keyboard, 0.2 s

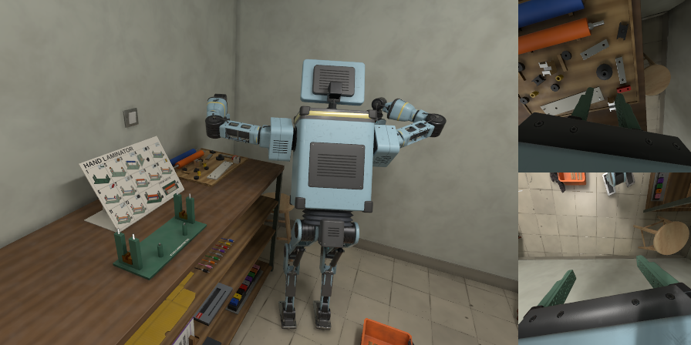R 707 498 1710, 0 100 1, -98 -1 18, 110. L -212 538 1773, 0 100 0, 76 0 65, 40. Base. Camera 719, 2 41 91, 100 -5 0

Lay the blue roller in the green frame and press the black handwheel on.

-
